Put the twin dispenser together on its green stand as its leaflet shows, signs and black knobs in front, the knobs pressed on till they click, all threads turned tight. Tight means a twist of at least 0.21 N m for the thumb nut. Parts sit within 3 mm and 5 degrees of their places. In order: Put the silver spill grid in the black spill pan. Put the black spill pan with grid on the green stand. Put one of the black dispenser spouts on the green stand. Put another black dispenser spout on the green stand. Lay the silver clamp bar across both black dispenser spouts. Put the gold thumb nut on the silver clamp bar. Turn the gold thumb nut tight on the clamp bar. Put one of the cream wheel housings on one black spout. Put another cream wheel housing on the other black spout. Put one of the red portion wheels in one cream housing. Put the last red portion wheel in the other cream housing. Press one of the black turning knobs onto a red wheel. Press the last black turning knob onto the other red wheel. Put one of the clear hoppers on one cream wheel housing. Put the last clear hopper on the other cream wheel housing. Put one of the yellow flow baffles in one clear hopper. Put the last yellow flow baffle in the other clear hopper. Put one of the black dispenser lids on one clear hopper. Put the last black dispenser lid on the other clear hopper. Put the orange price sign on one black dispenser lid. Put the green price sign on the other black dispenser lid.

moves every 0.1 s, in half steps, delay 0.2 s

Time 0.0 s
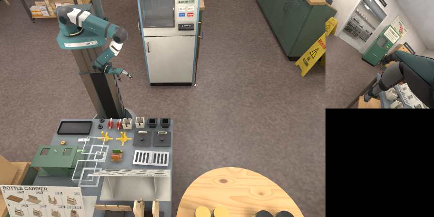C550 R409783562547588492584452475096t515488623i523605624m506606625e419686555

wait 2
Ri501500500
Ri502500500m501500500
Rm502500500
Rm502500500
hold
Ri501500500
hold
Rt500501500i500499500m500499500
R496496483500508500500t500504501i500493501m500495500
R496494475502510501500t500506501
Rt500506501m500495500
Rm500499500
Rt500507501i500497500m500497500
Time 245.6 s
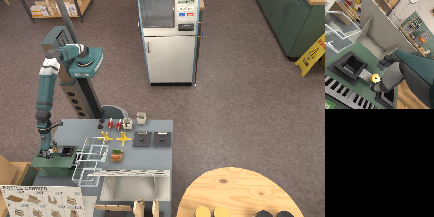C550 R316787410499600500492500400053t515512624i523581626m506580625e323696518

R505500510498472520500i500494500m500495500
R505500510498472520500i500498500m500495500
R506500511498474520500t500502500i500499500m501500500
R506500511498474520500t501512499i500494499m500496499
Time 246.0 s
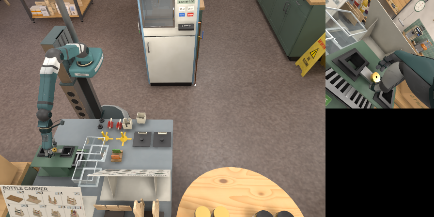C550 R317787411490600499505499400046t515513624i523572626m506575625e323695519

R505500510497474521500t500505500i500499500m500498500
R502500510497474519500t500505500
R502500507499484513500t500503500i500501500m500499500
Rt501516497i499493498m500493498
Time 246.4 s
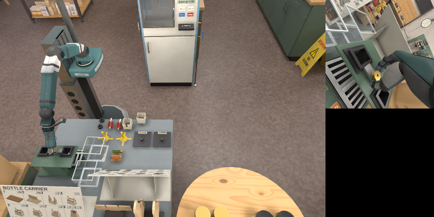C550 R317787413476597494524500403035t516520624i523568625m506572625e324692520

Rt500502500i500501500m500499500
Rt500505499i500496499m500497499
R500500500t501514496i500491498m500493498
Rt502528491i498484496m499486495
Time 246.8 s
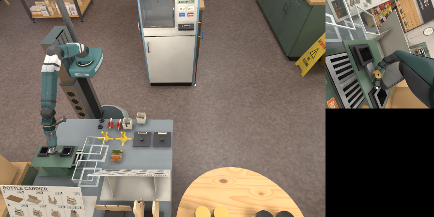C550 R317787414472595492531501405024t516528623i523566625m506567624e325691521

Rt503530488i498484495m499485494
Rt503531487i498483495m499484494
Rt504532486i498482494m500483494
Rt504533485m500483493
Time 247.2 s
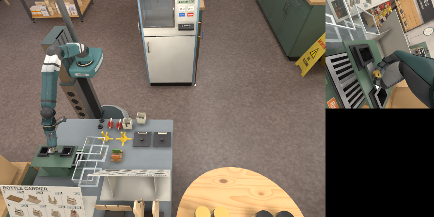C550 R317787414472596492531501405018t516531623i523563624m506565624e325691521

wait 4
R497502500
hold
hold
R496502499501512490500
R494502498503524481500
R494500498504530477500
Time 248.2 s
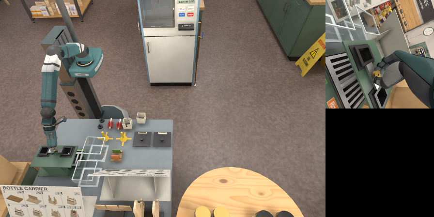C550 R317787414472596492531501405017t516531623i524562625m507564624e325691521

R493502499504530477500
R493502499503532479500t507534484m499482492
R493502499501532477500
R493500499500532476500
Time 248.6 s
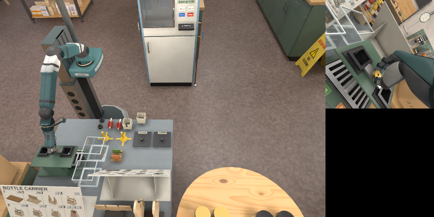C550 R317787414485599498513500401017t513531623i525561624m507565624e324692520

R493500499499532477500
R492502501499532477500
R492502501496532478500t511534484m498482492
R492502501496532478500
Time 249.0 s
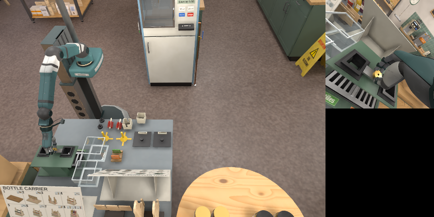C550 R317787414500600500490500400017t512531623i525561625m507565624e323692520

R490502502493532478500
R490502502491532476500t512533484i495483493
R490502502492530479500
R493502502495520485500
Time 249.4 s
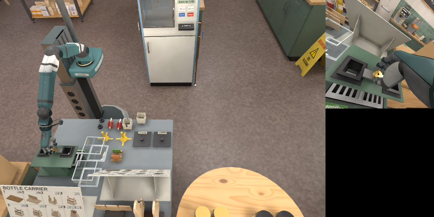C550 R317787414515599495469500405016t512532623i526561625m506565624e322691521

hold
R494500500t512533484i496481492
hold
Rt510525490i496486494m500487495
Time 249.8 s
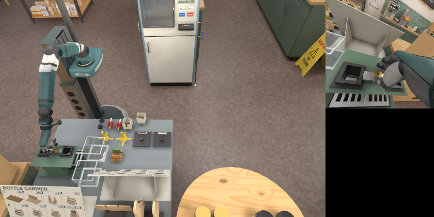C550 R317787414524596488457500410017t513531623i525562625m506564624e322690521

Rt503509498i498495499m500495499
Rt499499500i499501500m500501500
Rt500497500i500503500m500503500
Rt500496500i500504500m500505500
Rt501494500i499507499m500507500
Rt502494501m500503501
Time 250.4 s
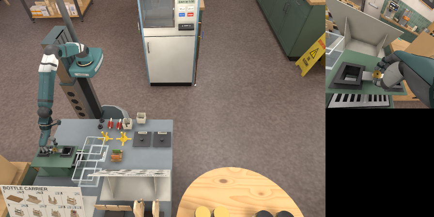C550 R316787414524596488456500410023t513528623i525565626m506566624e321690521

Rt502497501i499503500
R500500500502498501500
R501500498502488510500
R504500498504478517500
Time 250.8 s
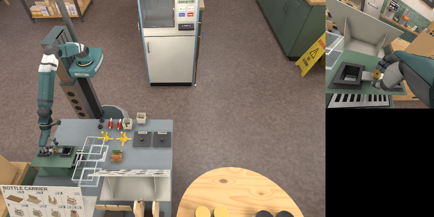C550 R316787414524596488456500410034t514522624i524571625m506571625e321690521

R504498498506472521500
R504498498507470522500
R504498498507468522500
R504500498507468522500
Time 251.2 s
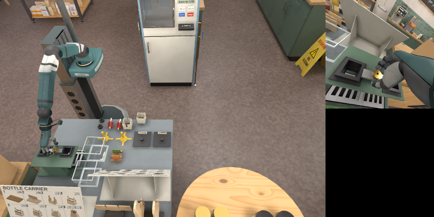C550 R316788414514599494471499404033t515523624i524571625m506570625e322691521

R504500498504470522500
R506500500501470523500
R504500501500470521500
R506500502499470523500
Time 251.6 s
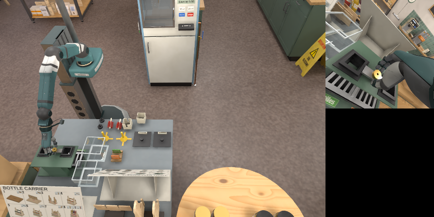C550 R316787413498600499493499400033t515523624i524571625m506570625e323692520

R504500501499470523500
R504500501499470523500
R504500501497470524500
R506500502497472521500
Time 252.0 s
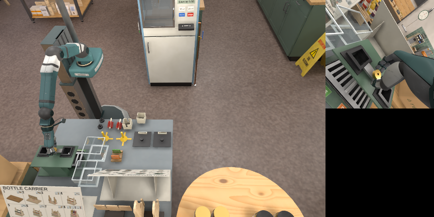C550 R317788414485599497512499401033t515523624i524571625m506570625e324692520

R503500503498482514500
hold
hold
Rt500505500i500495500m501496500
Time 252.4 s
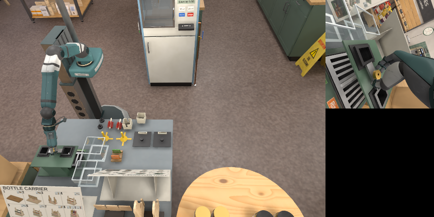C550 R317788414471595491531501405033t515523624i524571625m506570625e325691521

hold
Rt500505500i500495500m500496500
Rt500504500i500495500m500496500
Rt500504500i500499500m500496500
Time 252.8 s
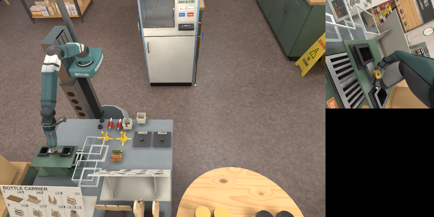C550 R317788414471595491531501405025t515527624i524567625m507567625e325691521

R500500500t501500500i499498500m500501500
Rt502514496i498492498m499494498
Rt503527490i498485495m499488495
Rt504533486i498482493m499484493
hold
Rt505534485i497480493m500485493
Rt505537483i496479492m500484493
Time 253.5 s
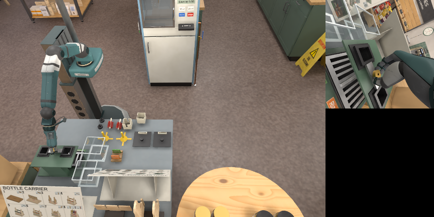C550 R317788414471595491531500405018t515530624i524564625m506563624e325691521

hold
R502500501501502498500
R500498500502512491500
R498498499505522483500
R497498497504528477500
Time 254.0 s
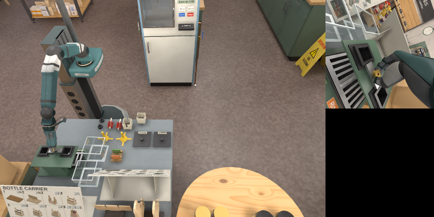C550 R317788414473596492529500404018t514531624i524564626m507563625e325691521

R496498499504530477500
R496498499501532477500
R494498500501532477500t510537482m498483491
R494498500500532479500
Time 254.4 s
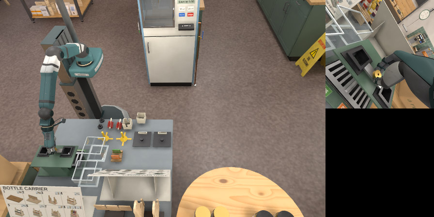C550 R317788414486599499510500400017t510531624i524562625m507564625e324692520

R493498499499532477500
R492498501497532479500t515537482i497482493m499482492
R492498501496532478500
R492500503496532478500t518537483m500481492
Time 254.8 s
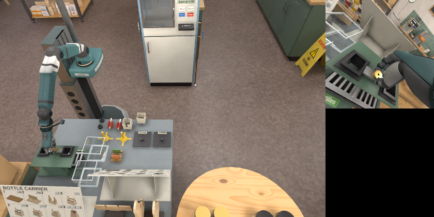C550 R317788414502600499488500401016t506531623i524561625m506564624e323693520

R493500502493532478500
R493500502493532478500t519535483i496480492m501484493
R493500502492530479500
R494500500493518486500t520536482i495480491m500483492
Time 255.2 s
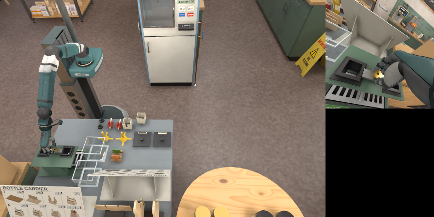C550 R317788414517598493466500406015t506533623i525562626m505563624e322691521

R496500502497508495500
R497500500
hold
hold
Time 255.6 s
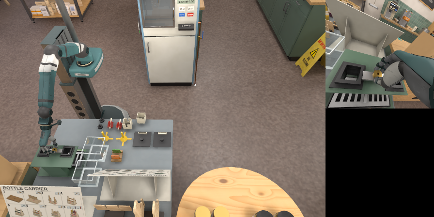C550 R317788414524596488456499410016t511532623i526562626m506564624e322690521

R497500500497510492500
R496500502492520485500t516536482i494480491m499482492
R495500503489524482500
R495502503490522484500
R493502502494514489500
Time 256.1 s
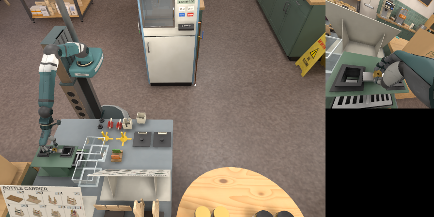C550 R317787414529594482449499414016t512532623i525562626m506564624e322690522

hold
R498500499500504497500i497477490m500484493
hold
hold
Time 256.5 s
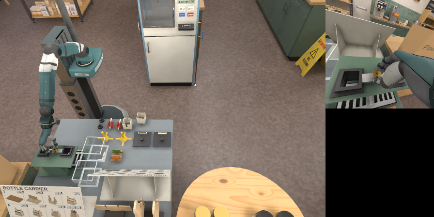C550 R316787414533592476443499418017t514531624i523564626m506562624e321689522

hold
Rt511529488i498483493m498488495
Rt504510497i499494498m499496498
Rt500499500i500501500m500501500
Rt500497500i500503500m501503500
R500500500t501496500i500505500m501505500
Rt502493500i500507500m500509501
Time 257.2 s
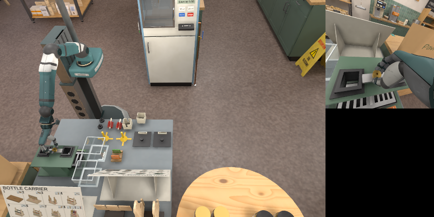C550 R316788414533591476442500418020t513529624i523564626m506563623e321689522

Ri500505500m500509501
Rt501497501i500502500m499504502
R500502500502498501500
R501500498505488510500t500501500m500498501
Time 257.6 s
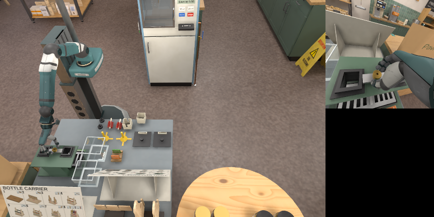C550 R316787414533591476442500418035t515522624i523572626m507573624e321689522

R503498497508480518500i501499500m500498500
R503498497511474521500
R503498497511472521500
R504500498511472521500
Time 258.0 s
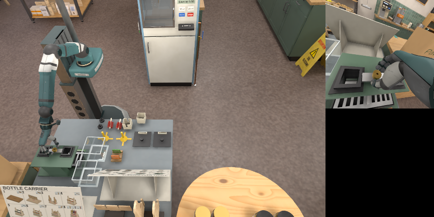C550 R316788414528595483450499413034t515522624i524571626m507571626e321689522

R504500498510472519500
R504498498508472521500
R504498498506472521500
R504498498504470520500
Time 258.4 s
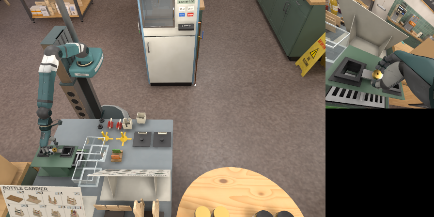C550 R316788414515599495469500405033t515523624i524571626m506571626e322691521

R504500498504470520500
R504500498503470521500
R504500501501472520500
R504500501498472520500
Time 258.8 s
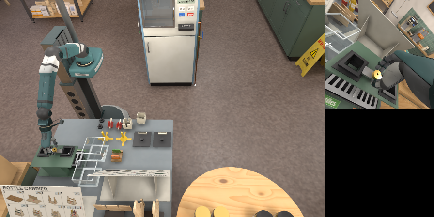C550 R316787414501600500489500401033t515523624i524571626m506571626e323692520

R506500502497470521500
R506500502497470521500
R504500501497472521500
R504500501497472521500
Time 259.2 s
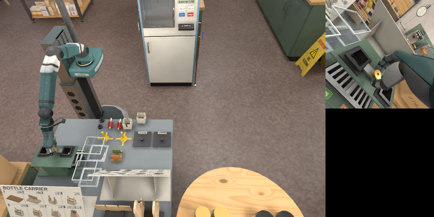C550 R317788414486599497511499401033t515523624i524571626m506571626e324692520

R504500501498474520500
R502500501499484513500
hold
R500500500
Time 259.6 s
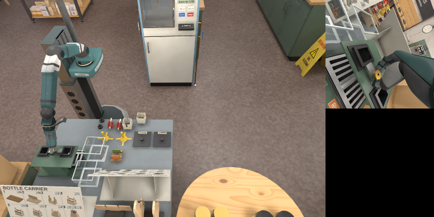C550 R317788414472596492529500404033t515523624i524571626m506571626e325691520

R500500500500500500500t500505500i500494500m500495500
hold
Ri500494500m500494500
Rt500504500i500494500m500494500
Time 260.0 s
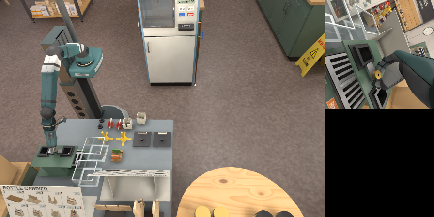C550 R317788414472596491530500405028t515525624i524568626m506569626e325691520

Rt500504500i499499500m500494500
Rt500506499i499495499m500497499
Rt502520493i498488495m499491495
Rt503528489i498483494m499487493
Rt503526490
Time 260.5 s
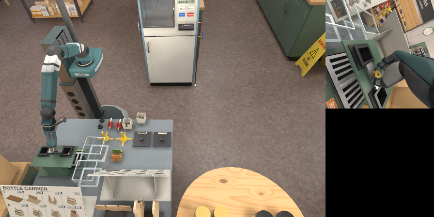C550 R317787414472596491530500405021t515528625i524565626m506564626e325691520

Rt503527490i497483495m500487495
Rt503530488i496481494m500486494
Rt504533485i496479492m499484492
Rt505537482i496478491m499482491
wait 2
R500498500502510491500
R499498502503520484500
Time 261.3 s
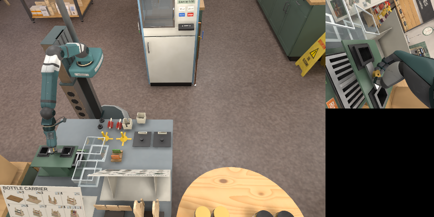C550 R317788414472596491530500405018t515530624i524563626m507562625e325691520

R497498500504526480500
R497498500506524481500
R497498500503516487500
hold
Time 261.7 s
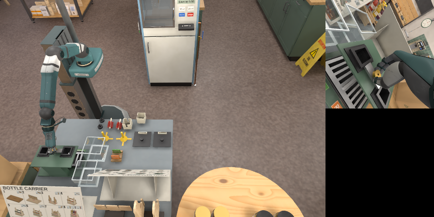C550 R317788414480598496519500402017t513530624i524563626m507562625e324692520

hold
R499498502501512493500t510537483
R497498500500522484500
R496498502500528482500
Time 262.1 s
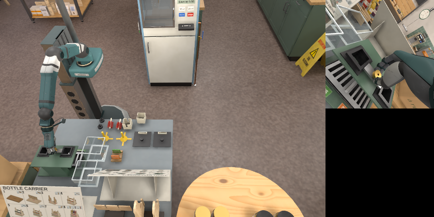C550 R317788413485599498512500401017t511530624i524562626m507563625e324693520

R496498502500526482500t512537482
R496498502501518487500
hold
Rt515537482m497480491
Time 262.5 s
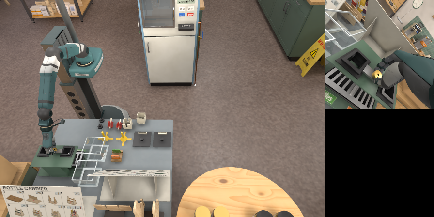C550 R317788413495600500498500400017t509530624i524562625m508563625e323693520

hold
hold
R496498502499512492500t517537482m500481491
R494498500498522485500
